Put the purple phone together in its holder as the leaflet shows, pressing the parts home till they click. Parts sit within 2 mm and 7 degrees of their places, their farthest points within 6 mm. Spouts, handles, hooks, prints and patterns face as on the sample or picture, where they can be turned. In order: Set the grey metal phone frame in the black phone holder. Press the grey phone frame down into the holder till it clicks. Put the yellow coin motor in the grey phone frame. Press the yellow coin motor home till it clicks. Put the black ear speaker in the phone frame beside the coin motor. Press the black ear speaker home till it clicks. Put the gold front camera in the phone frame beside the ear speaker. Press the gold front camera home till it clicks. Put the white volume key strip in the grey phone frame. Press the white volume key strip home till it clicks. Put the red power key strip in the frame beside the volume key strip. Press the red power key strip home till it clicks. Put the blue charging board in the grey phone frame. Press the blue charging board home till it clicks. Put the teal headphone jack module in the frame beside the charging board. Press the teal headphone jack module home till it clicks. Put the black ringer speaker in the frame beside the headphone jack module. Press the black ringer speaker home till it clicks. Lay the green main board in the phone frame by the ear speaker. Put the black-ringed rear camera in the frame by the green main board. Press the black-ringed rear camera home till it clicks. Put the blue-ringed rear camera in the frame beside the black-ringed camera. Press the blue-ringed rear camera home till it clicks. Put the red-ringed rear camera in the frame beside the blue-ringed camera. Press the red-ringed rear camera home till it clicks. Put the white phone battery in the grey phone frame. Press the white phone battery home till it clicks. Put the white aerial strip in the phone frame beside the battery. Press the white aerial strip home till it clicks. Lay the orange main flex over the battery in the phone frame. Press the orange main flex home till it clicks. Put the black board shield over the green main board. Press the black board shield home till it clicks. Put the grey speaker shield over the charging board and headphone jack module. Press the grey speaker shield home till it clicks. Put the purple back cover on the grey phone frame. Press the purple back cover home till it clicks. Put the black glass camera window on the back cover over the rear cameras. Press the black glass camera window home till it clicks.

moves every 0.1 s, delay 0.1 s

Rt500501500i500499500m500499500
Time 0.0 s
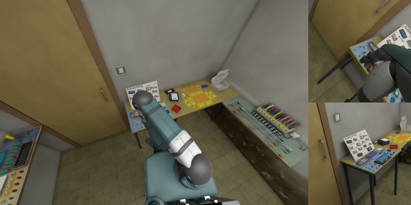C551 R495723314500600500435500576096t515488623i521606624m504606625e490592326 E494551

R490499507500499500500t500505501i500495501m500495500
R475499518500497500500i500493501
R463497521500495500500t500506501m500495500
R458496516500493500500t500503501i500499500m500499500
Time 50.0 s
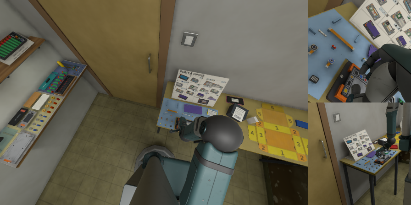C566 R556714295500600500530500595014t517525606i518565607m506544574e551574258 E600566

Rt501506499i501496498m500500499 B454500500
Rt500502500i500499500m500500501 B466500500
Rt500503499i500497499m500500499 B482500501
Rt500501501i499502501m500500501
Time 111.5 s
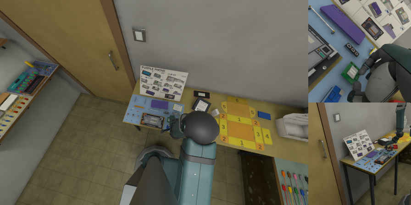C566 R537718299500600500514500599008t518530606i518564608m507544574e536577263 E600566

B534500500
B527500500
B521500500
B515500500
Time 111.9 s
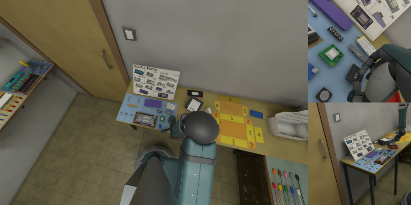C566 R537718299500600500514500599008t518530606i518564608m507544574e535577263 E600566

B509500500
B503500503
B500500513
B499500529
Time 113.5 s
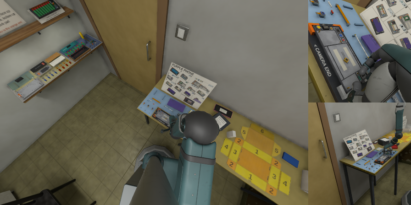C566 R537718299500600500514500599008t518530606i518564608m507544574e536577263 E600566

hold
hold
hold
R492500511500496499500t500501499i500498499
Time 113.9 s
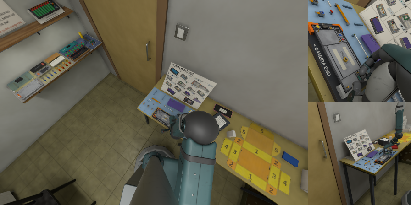C566 R537718299500600500514500599008t518530606i518564608m507544574e536577263 E600566

R484500522500493498500t500504499i501496498m500500499
R483499524500493498500t500502499i500498499m499500500
R485499520500494499500t500500501i500500501
R491500511t500499501i500501501m500500501
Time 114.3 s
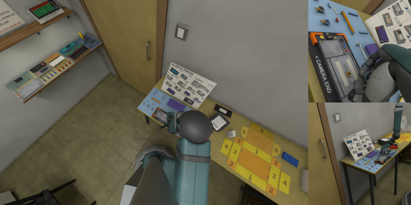C566 R532718307502600499506500600005t518533606i518561607m506544573e532578264 E600566

hold
hold
hold
R497503501
R496506501
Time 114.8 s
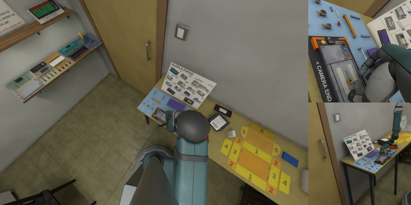C566 R530718309502600500504500600006t518532607i518562608m506544574e530578264 E600566

R496510501
R496511501
R497510500500500500500
R499506501
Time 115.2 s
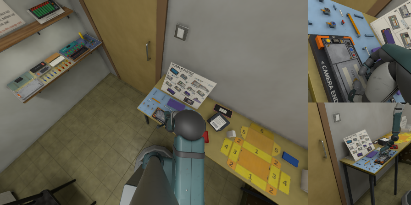C566 R528722310502600500504500600006t518532607i518562608m506544574e529582266 E600566

hold
hold
Rt500505500i500495500
hold
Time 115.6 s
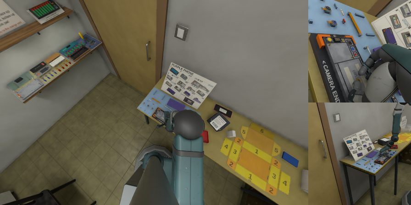C566 R528723310502600500504500600006t518532607i518562608m506544574e529583267 E600566

Ri501495500
Ri501495500
Ri501495500
Rt500498499i500499499
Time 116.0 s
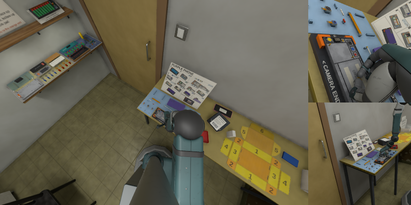C566 R528723310502600500504500600000t518536607i519556608m506544574e529583267 E600566

Rt500500498i500499498m500500497
hold
Rt500502499i500497499m500500497
R500497499m500500497
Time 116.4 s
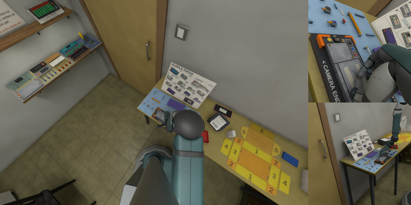C566 R528723310502600500504500600000t517535605i519555607m507544572e529583267 E600566

R500494500m500500497
R501489501t501503499m500500497
R501485502m500500497
R501488502
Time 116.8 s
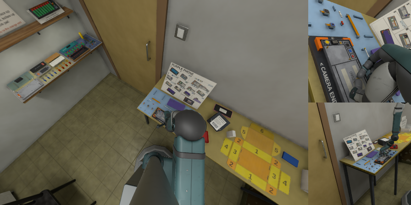C566 R528720310502600500504500600000t517535606i519555608m507544568e529581266 E600566

hold
hold
hold
B500500496
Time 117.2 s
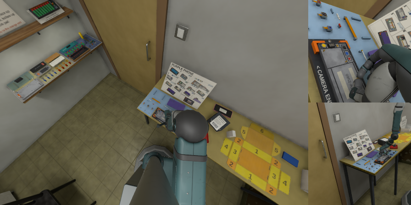C566 R529718311502600500504500600000t518535606i519555608m507544566e530578264 E600566

B500500485
B500500468
R501500499 B500500452
B500500440
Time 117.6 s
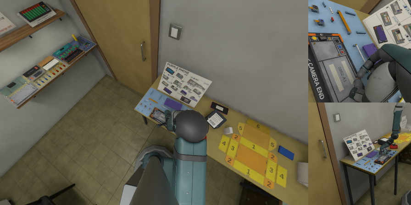C566 R529718311502600500504500600000t518535606i519555608m507544566e528578265 E600566

R501500499 B500500433
B500500430
B500500433
B500500441
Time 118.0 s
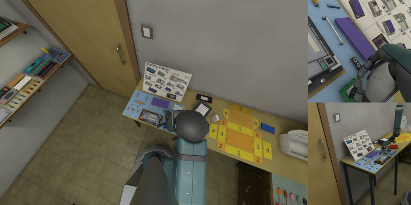C566 R529718310502600500504500600000t518535606i519555608m507544566e528578265 E600566

B500500452
B500500467
R499499500 B500500484
B497500496
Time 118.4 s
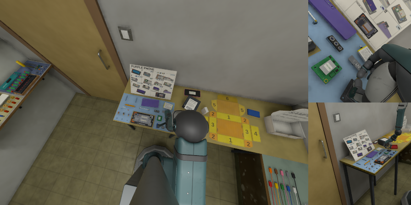C566 R529718310502600500504500600000t518535606i519555608m507544566e529578265 E600566

R499500500 B488500501
B477500501
B467500501
B458500500
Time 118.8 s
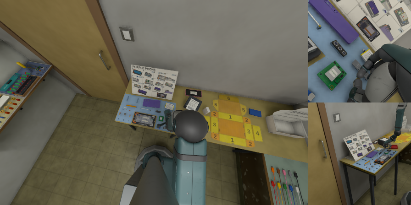C566 R528718310502600500504500600000t518535606i519555608m507544566e531578264 E600566

B449500500
B442500500
B437500500
B434500500
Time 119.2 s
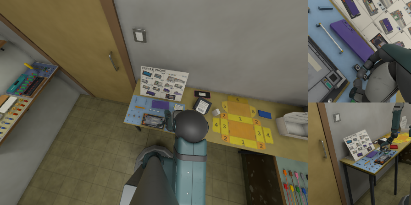C566 R528718310502600500504500600000t518535606i519555608m507544566e533578264 E600566

B432500500
B433500500
B434500500
B438500500
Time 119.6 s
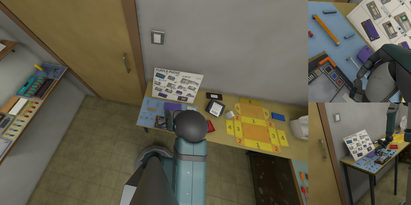C566 R529718310502600500504500600000t518535606i519555608m507544566e533578264 E600566

B443500500
B451500501
B458500500
B467500500
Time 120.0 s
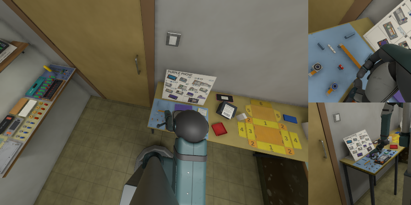C566 R529718310502600500504500600000t518535606i519555608m507544566e532578264 E600566

B478500500
B489500500
hold
hold
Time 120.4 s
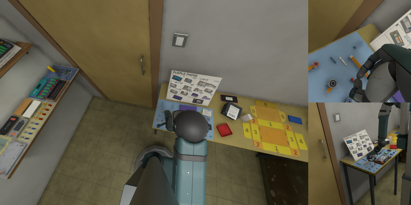C566 R529718310502600500504500600000t518535606i519555608m507544566e530578264 E600566

hold
hold
R508500494500502500500
R517500488500505501500
